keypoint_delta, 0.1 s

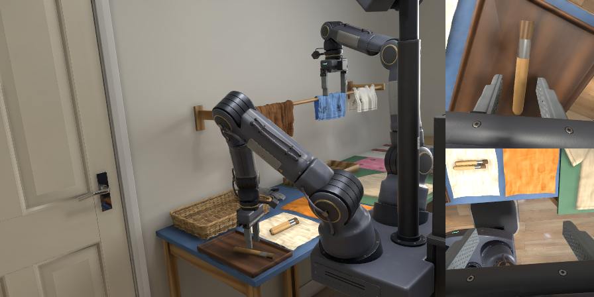R 420 117 1481, 0 100 0, 76 0 65, 110. L 49 575 1211, 0 100 0, -52 0 -85, 44. Base. Camera 631, -2 20 98, 100 9 0

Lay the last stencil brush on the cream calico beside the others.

R500500500500500500500500500 L500504500500499500500499500 B500500500
